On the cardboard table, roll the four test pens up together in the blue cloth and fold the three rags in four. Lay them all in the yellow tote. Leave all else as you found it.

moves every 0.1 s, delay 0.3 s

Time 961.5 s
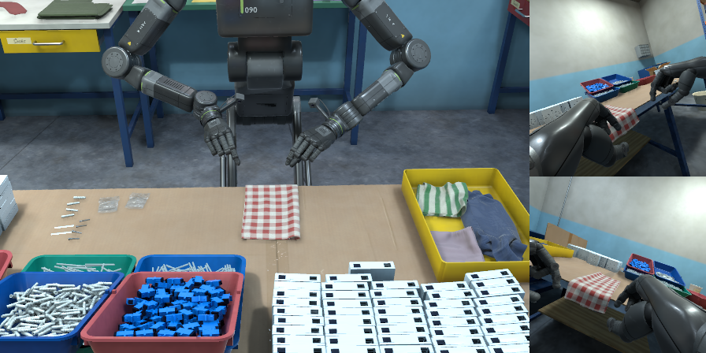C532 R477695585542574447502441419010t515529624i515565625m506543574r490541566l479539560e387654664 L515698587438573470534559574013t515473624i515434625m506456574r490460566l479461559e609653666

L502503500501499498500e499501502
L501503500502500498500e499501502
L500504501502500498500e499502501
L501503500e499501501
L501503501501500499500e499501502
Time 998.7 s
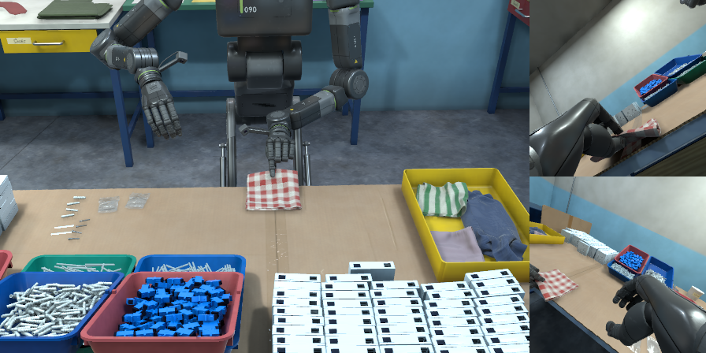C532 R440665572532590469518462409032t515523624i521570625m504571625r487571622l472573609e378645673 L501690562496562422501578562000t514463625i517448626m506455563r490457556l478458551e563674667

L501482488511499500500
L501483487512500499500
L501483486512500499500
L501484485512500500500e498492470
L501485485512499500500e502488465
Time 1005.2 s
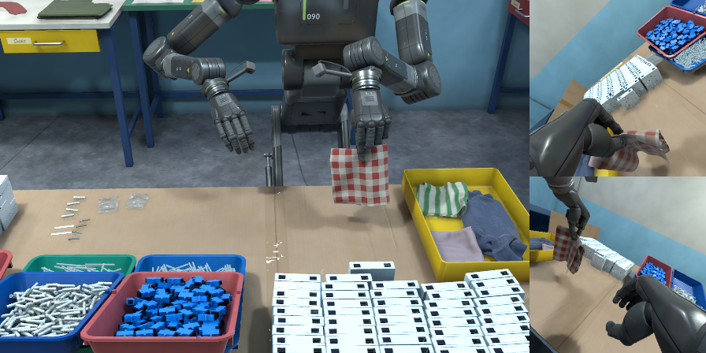C532 R485665553533590470520462409032t515523624i521570625m504571625r487571622l472573609e422646654 L549653519501599483497517598000t514463625i517448626m506455563r490457556l478458551e599646600

L527494492e523491495
L526495492500501499500e518494498
L526494492
L525495492
L525495492500500499500
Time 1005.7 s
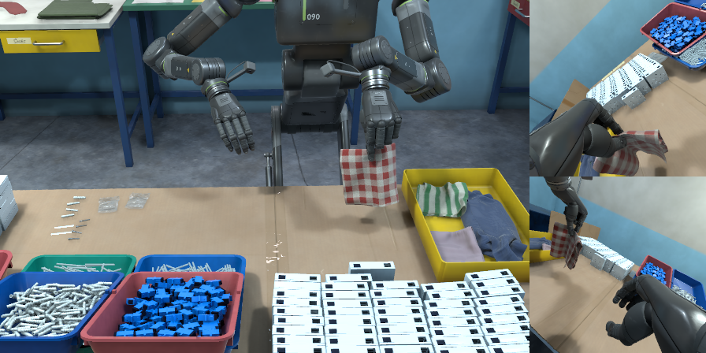C532 R485665552533590470520462409032t515523624i521570625m504571625r487571622l472573609e422646653 L557652516502599483497517598000t514463625i517448626m506455563r490457556l478458551e607643598

L525496492
L526496492500500499500
L526498492500500499500
L526499492499500498500
L525501492e508500503
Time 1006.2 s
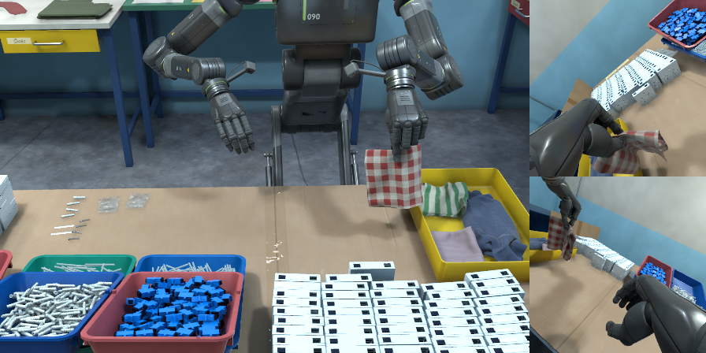C532 R485665552533590470520462409032t515523624i521570625m504571625r487571622l472573609e422646654 L570650511503599483498517599000t514463625i517448626m506455563r490457556l478458551e614641598

L526501492500500499500
L526502493500500499500
L526501493
L525501493500500499500
L525501492500500498500
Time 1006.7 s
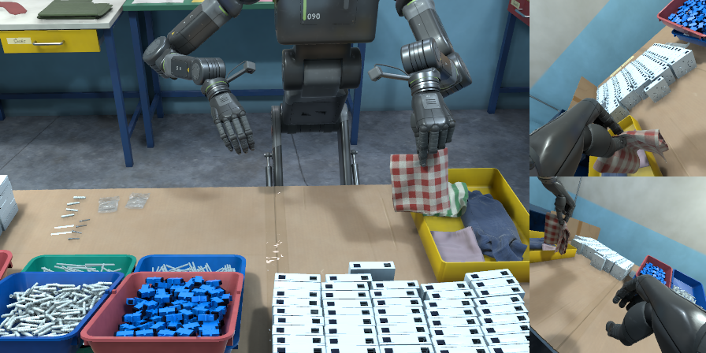C532 R485665552533590470520462409032t515523624i521570625m504571625r487571622l472573609e422645654 L582650506506598483498517599000t514463625i517448626m506455563r490457556l478458551e619640599

L526501492
L526501492500500499500
L524501493500500499500
L516500496
hold
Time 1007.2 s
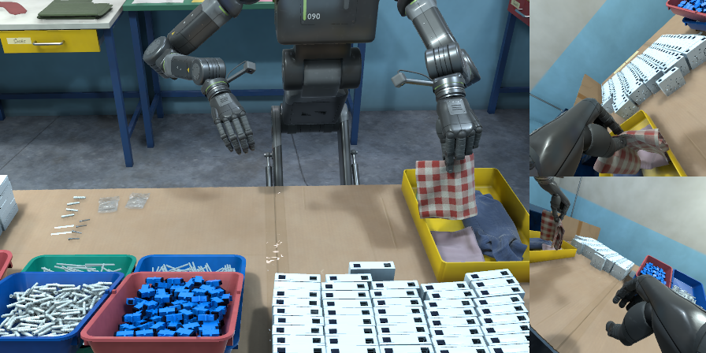C532 R485665552533590470520462409032t515523624i521570625m504571625r487571622l472573609e422645654 L596652501508598483499517599000t514463625i517448626m506455563r490457556l478458551e624638599

hold
hold
hold
hold
hold
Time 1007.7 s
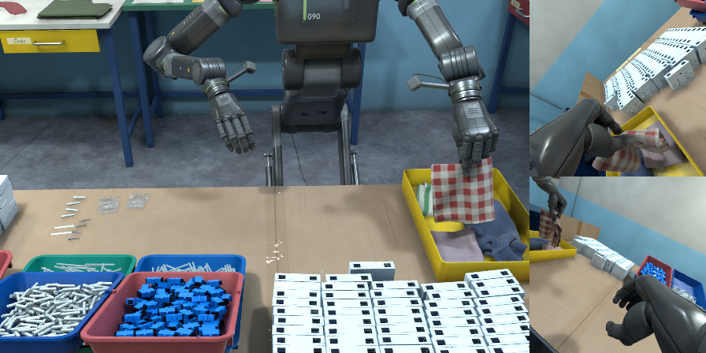C532 R485665552533590470520462409032t515523624i521570625m504571625r487571622l472573609e422645654 L600652500509598483499517599000t514463625i517448626m506455563r490457556l478458551e625637599

hold
hold
hold
hold
hold
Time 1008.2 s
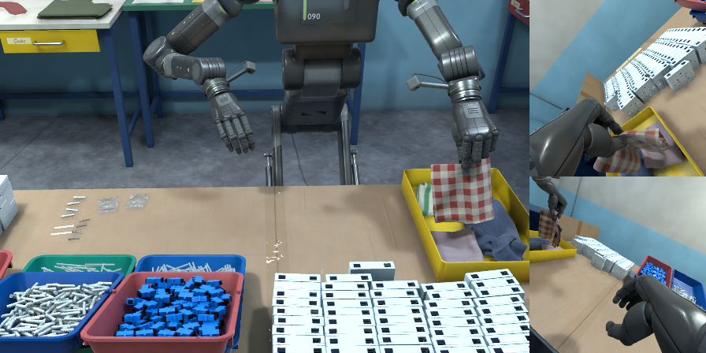C532 R485665552533590470520462409032t515523624i521570625m504571625r487571622l472573609e422645654 L600652500509598483499517599000t514463625i517448626m506455563r490457556l478458551e625637599

hold
hold
hold
hold
hold
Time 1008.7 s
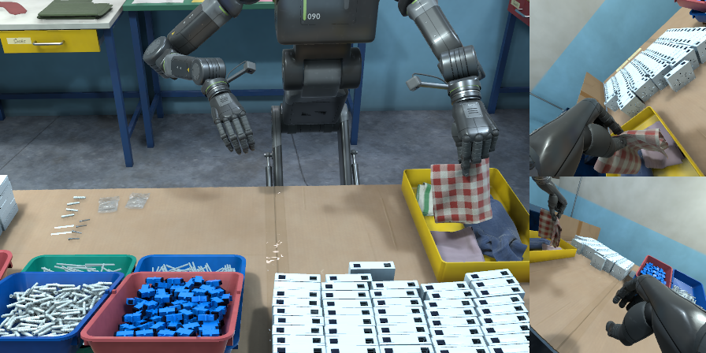C532 R485665552533590470520462409032t515523624i521570625m504571625r487571622l472573609e422645654 L600652500509598483499517599000t514463625i517448626m506455563r490457556l478458551e625637599

hold
hold
hold
hold
hold
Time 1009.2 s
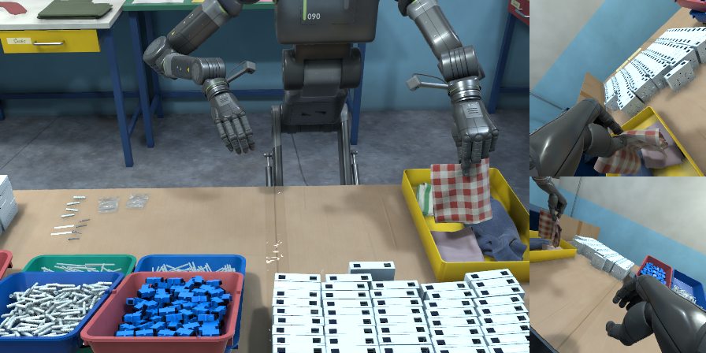C532 R485665552533590470520462409032t515523624i521570625m504571625r487571622l472573609e422645654 L600652500509598483499517599000t514463625i517448626m506455563r490457556l478458551e625637599

hold
L501503497499500499500
L502507493497500498500
L501509491497500497500
L501509491497500497500
L501508491497501498500
L502509493497501498500
L502510496497500498500
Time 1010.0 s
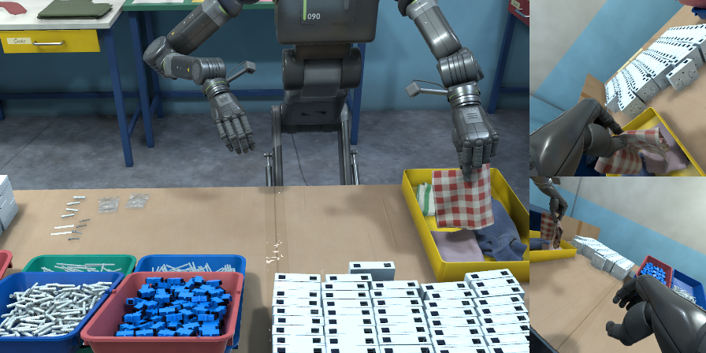C532 R485665552533590470520462409032t515523624i521570625m504571625r487571622l472573609e422645654 L601655497512597480500520598000t514463625i517448626m506455563r490457556l478458551e623637599

L501510498
L501510500498500499500
L501510503
L502510505499500499500
L502507507499500499500
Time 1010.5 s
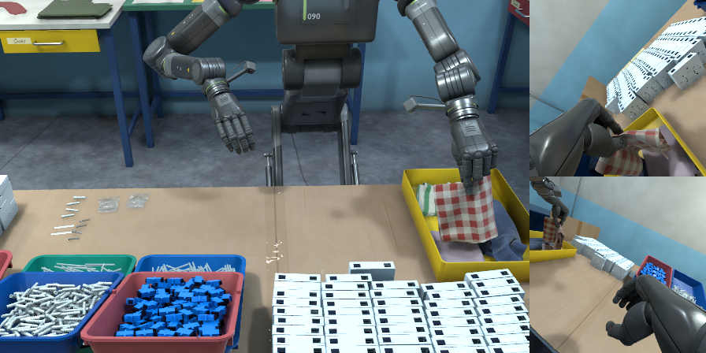C532 R485665552533590470520462409032t515523624i521570625m504571625r487571622l472573609e422645654 L601660493515596476501524597000t514463625i517448626m506455563r490457556l478458551e622639600

L501505510498500499500
L500503512
L501502513498500500500
L501501514
L501502515498501500500
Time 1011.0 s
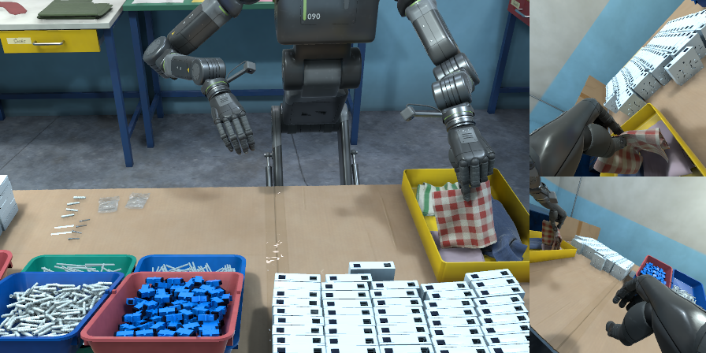C532 R485665552533590470520462409032t515523624i521570625m504571625r487571622l472573609e422645654 L601665497516595473501527596000t514463625i517448626m506455563r490457556l478458551e624643604

L501502514498501500500
L501504514498500500500
L501504514498500500500
L501504514498500500500
L501505514497501500500
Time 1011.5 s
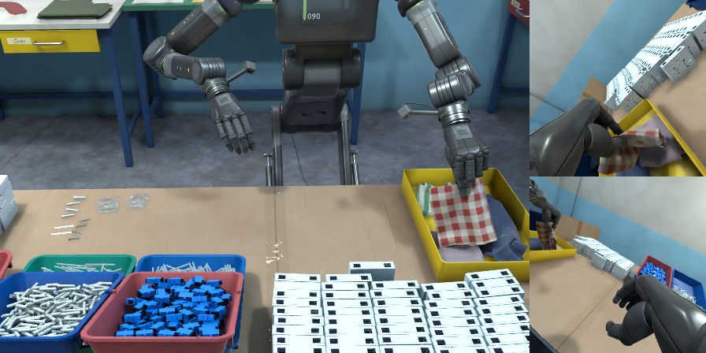C532 R485665552533590470520462409032t515523624i521570625m504571625r487571622l472573609e422645654 L602666503516594470502530595000t514463625i517448626m506455563r490457556l478458551e628648610

L501506514497501500500
L501506513497500500500e509507514
L501507513497500500500
L501508513497501500500
L502508512496501500500
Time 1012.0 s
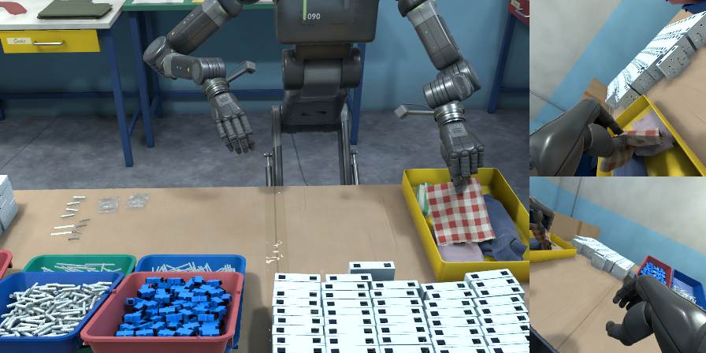C532 R485665553533590470520462409032t515523624i521570625m504571625r487571622l472573609e422646654 L602669511516592465503535594000t514463625i517448626m506455563r490457556l478458551e632652617

L502507511
L501505508498500500500
hold
hold
hold
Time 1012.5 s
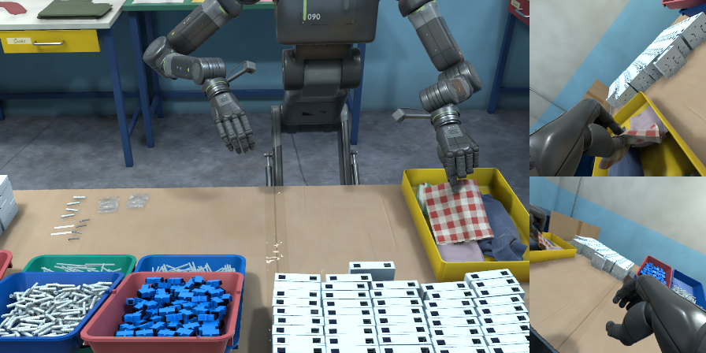C532 R485665553533590470520462409032t515523624i521570625m504571625r487571622l472573609e422646654 L602673516516590460504540592000t514463625i517448626m506455563r490457556l478458551e635656624

L500499500
hold
L500500501
L502504504498500501500
L503507507497500501500
L504509508497500501500
L503509508497499501500
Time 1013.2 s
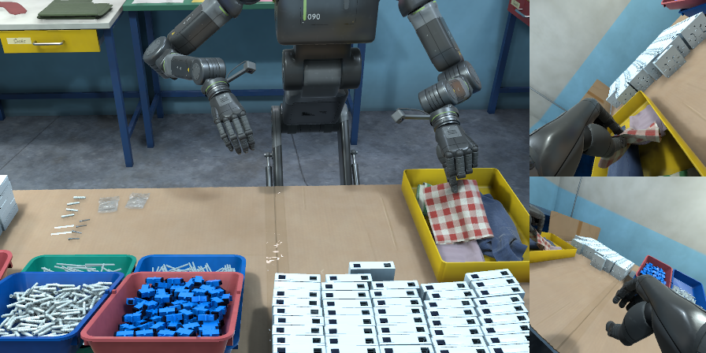C532 R485665553533590470520462409032t515523624i521570625m504571625r487571622l472573609e422646654 L602673516515590460504540591000t514463625i517448626m506455563r490457556l478458551e635656625

L503510508497499501500
L502509506497500501500
L502509506497500500500
L502510506497499500500
L502509505497499501500
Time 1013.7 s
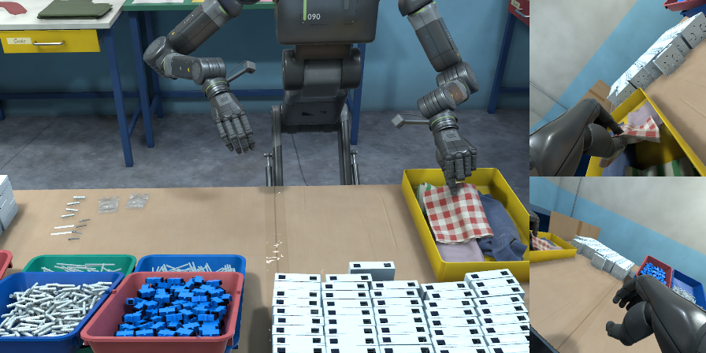C532 R485665553533590470520462409032t515523624i521570625m504571625r487571622l472573609e422646654 L604678520514588455502545589000t514463625i517448626m506455563r490457556l478458551e635660632

L503509505497499501500
L502508504497500500500
L501509504497500500500
L501508503497500500500
L501508503498500500500
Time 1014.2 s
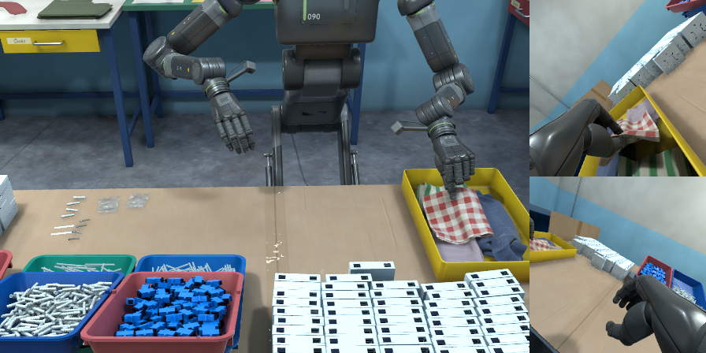C532 R485665553533590470520462409032t515523624i521570625m504571625r487571622l472573609e422646654 L605683522514586450501550587000t514463625i517448626m506455563r490457556l478458551e634663637

L501508503498500500500
L501507503498500500500
L501504502
hold
hold
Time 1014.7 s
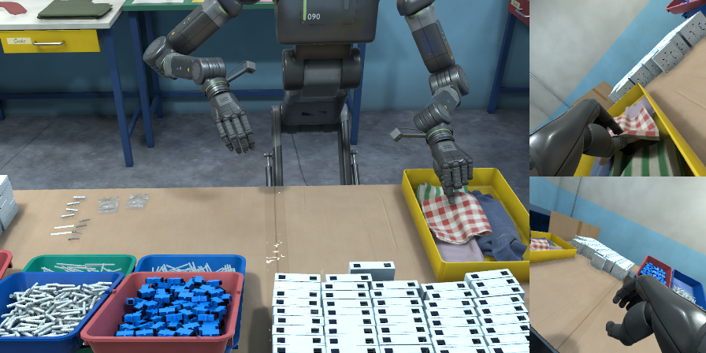C532 R485665553533590470520462409032t515523624i521570625m504571625r487571622l472573609e422646654 L605687524513584447501554584000t514463625i517448626m506455563r490457556l478458551e633665641

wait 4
L501499502
L501499503
L501500505
L500500505
hold
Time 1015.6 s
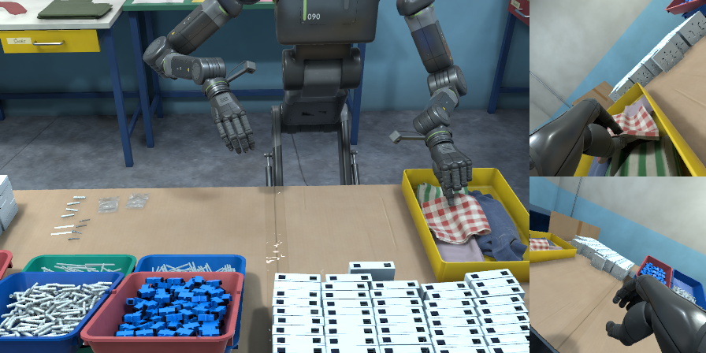C532 R485665553533590470520462409032t515523624i521570625m504571625r487571622l472573609e422646654 L605688524514583446501554584000t514463625i517448626m506455563r490457556l478458551e633665642

hold
hold
hold
hold
hold
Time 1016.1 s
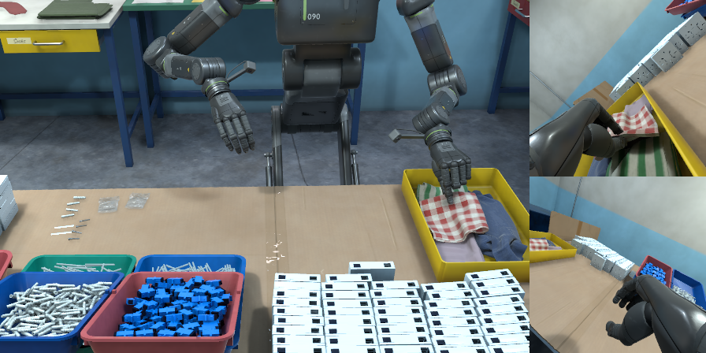C532 R485665553533590470520462409032t515523624i521570625m504571625r487571622l472573609e422646654 L605688526514583446501554584000t514463625i517448626m506455563r490457556l478458551e633665643

hold
L500499499499501500500t502482494i503515494m500500501r500500501l500500501
L500498498t501488496i501509497m500501505r500500503l501502502
L501498500t500500498i498496499m500501509r500502507l500501504
L500498502t500498499i498498500m500499507r500503508l500502505
L500498504t501503499i499492499m500500506r500502506
L500497504t501501500i499495499r500501503l500500502
L501497505t501507500i499491499r500500502l501500502
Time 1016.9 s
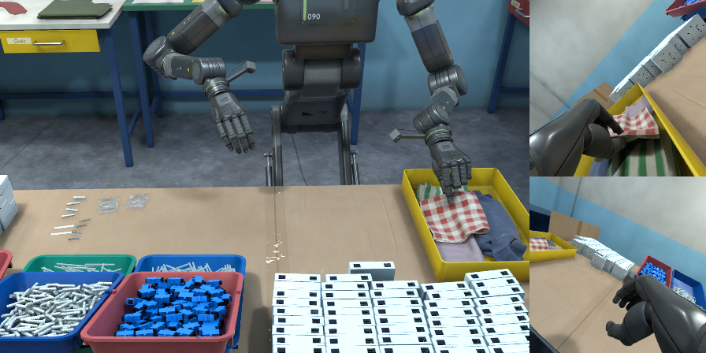C532 R485665553533590470520462409032t515523624i521570625m504571625r487571622l472573609e422646654 L605687526513583445502555584000t514463624i516445626m506456571r490460563l478460556e633665643

L500497506t500503500i499497500m500500501
L500496507t500507500i499494501e506498504
L500495507t500504500i500497501l500500502
L501493507t500507500i500493500
L500490507i500495500
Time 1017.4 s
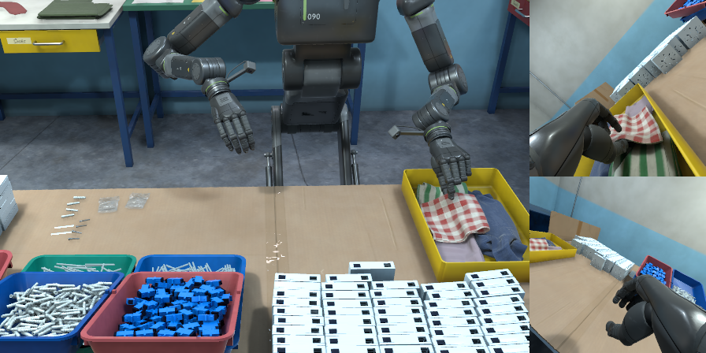C532 R485665553533590470520462409032t515523624i521570625m504571625r487571622l472573609e422646654 L605686529513583445502555584007t515469624i515437625m506456574r490460566l479461558e635665645

L500484506
L500479505501500501500
L500471503503500502500t500502500i500499500
L499465502505500504500t500502500i500498500
L497460503507500505500t500502500
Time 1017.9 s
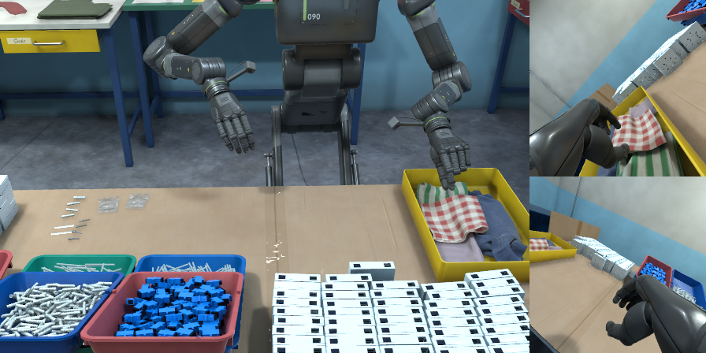C532 R485665553533590470520462409032t515523624i521570625m504571625r487571622l472573609e422646654 L605679532513583446502555584017t515475624i515431625m506456574r490460566l478461560e638663646

L495459506508501506500t500502500i499498500e514483480
L494460510507502506500
L494464513505503506500i500499500
L496478510503502505500i500499500
L499491504
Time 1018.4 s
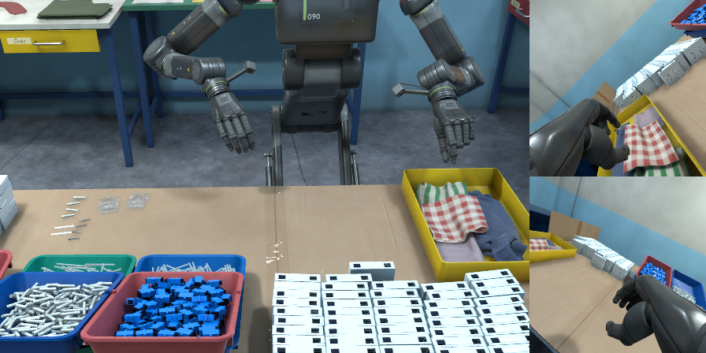C532 R485665553533590470520462409032t515523624i521570625m504571625r487571622l472573609e422645654 L602659536504590456499544590021t515478624i515429625m506456574r490460566l478461560e644656638

hold
hold
hold
R500497500t500494500i500506500m500505500r500506500l500506500 L499498502t500506500i500495500
R500495500t500489500i500511500m500511500r500511500l501508500 L498496504t500511500i500489500
R501494500t500484500i500516500m500516500r500514500l500515500 L498495505500501501500t500516500i500485500
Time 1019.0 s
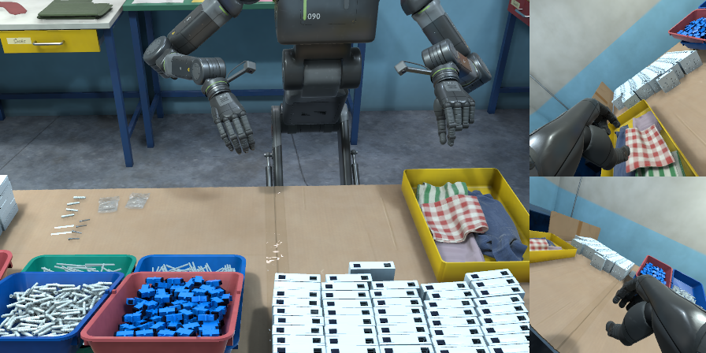C532 R485665553533590470520462409032t515523624i521570625m504571625r487571622l472573609e422645654 L601655538501591457498543590022t515478624i515428626m506456574r490460566l478461560e645655636

R501494500t500483500i500517500m500517500r500516500l500516498 L498495505t500517500i500483500
R501494500t500482500i500517500m500517500r500517500l500516496 L498495506t500518500i500483500
R500494500t500482499i500517499m500517499r500518499l500514494 L498495506500501500500t500518499i500483498
R500494500t501486499i500513499m500514500r500511499l499511495 L498495505
R500494500i500508499m500509500r500508500 L498494505500501501500
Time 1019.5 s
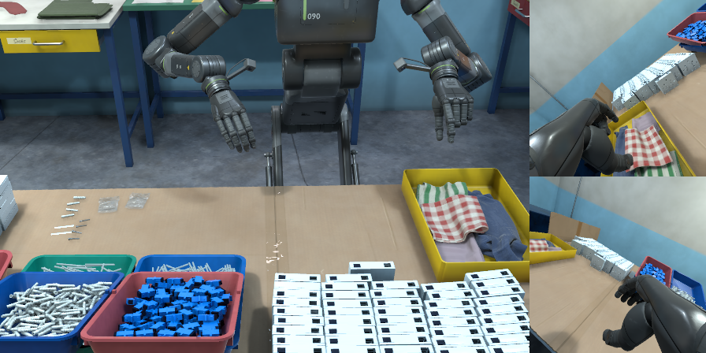C532 R485663553533590470520462409070t515505625i521590625m504589626r487589622l472591608e422645653 L600653540499591457499542591050t515497625i515409626m506456574r490460566l478461560e646654637

R500495500r500505500 L498494505
R500495500t500499500 L498495505t501501500
R501494500 L498495505500501500500
R501494500 L498495506i500499500
R500494500 L498495506500501501500
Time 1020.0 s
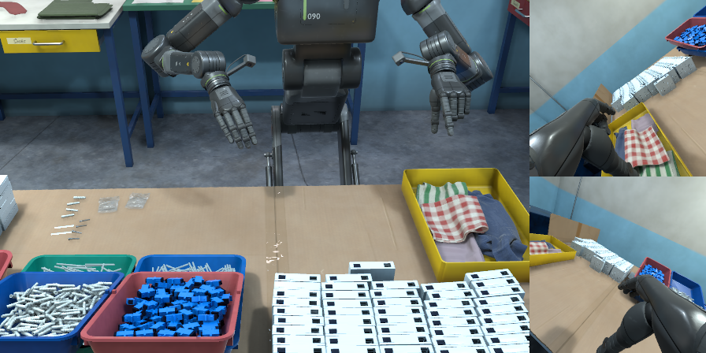C532 R485660553533590470520462409096t515488623i521605624m504606626r487606622l471604602e421644652 L599650543498590457499543590072t515512623i515395624m506456574r490460566l478461560e647654637

R500494500 L498495505
R500494499 L498494505
R501494499 L498494505500501500500
R501494500 L498495505
R501494501 L498495505500501501500
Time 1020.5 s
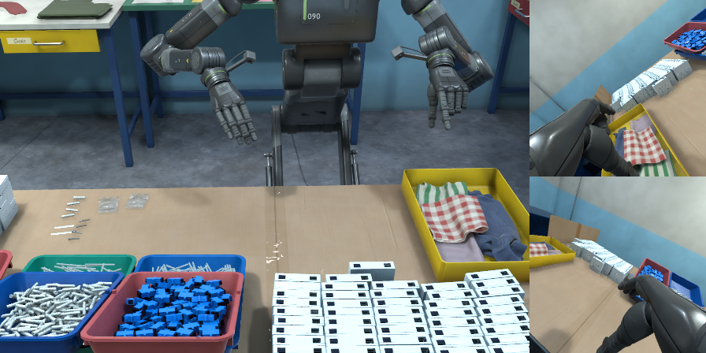C532 R485657553533590470520462409096t515488623i521605624m504606626r487607622l471604602e421643651 L598648546497590457500543590072t515512623i515395624m506456574r490460566l478461560e647654637

R500495500 L498495506500501501500
R500495500 L498495506
R500495500 L498495505
R501494500 L497494505500501501500
R501494499 L498495505
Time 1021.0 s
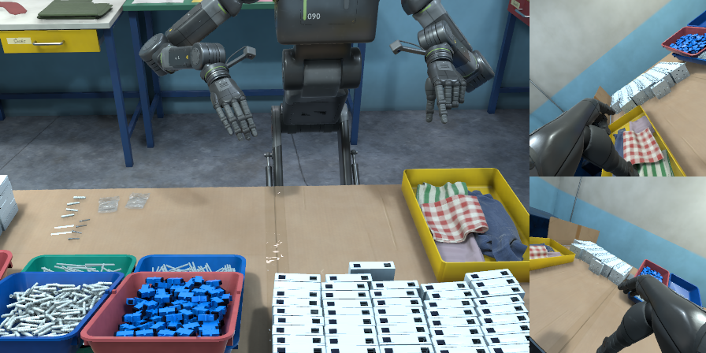C532 R486655553533590470520462409096t515488623i521605624m504606626r487607622l471604602e420642650 L596646548495590457501543590072t515512623i515395624m506456574r490460566l478461560e648653638

R501494500 L498495505
L499497503
R500498500 L499498501500501500500
hold
L501500500
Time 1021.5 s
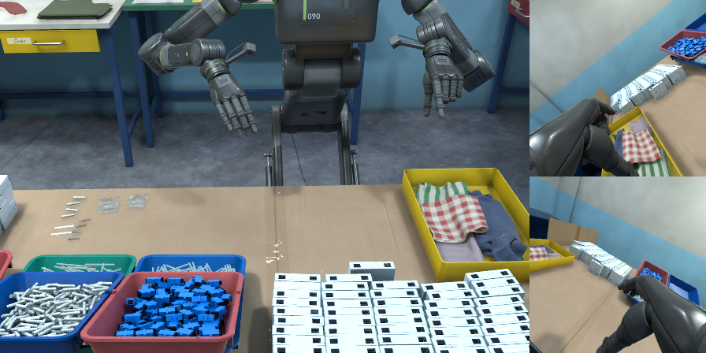C532 R486652553533590470520462410096t515488623i521605624m504606626r487607622l471604602e420641649 L595643551494590457502543590072t515512623i515395624m506456574r490460566l478461560e648653637

hold
hold
hold
hold
hold
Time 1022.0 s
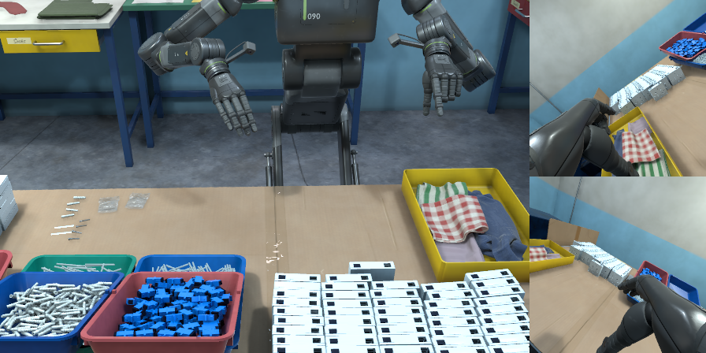C532 R486652553533590470520462409096t515488623i521605624m504606626r487607622l471604602e420641649 L595643551494590458503543590072t515512623i515395624m506456574r490460566l478461560e648653638

hold
hold
hold
hold
hold
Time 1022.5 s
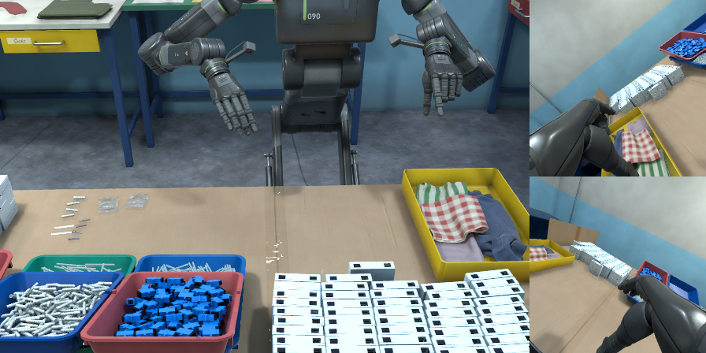C532 R486652553533590470520462409096t515488623i521605624m504606626r487607622l471604602e420641649 L595643551494590458503543590072t515512623i515395624m506456574r490460566l478461560e648653638

done
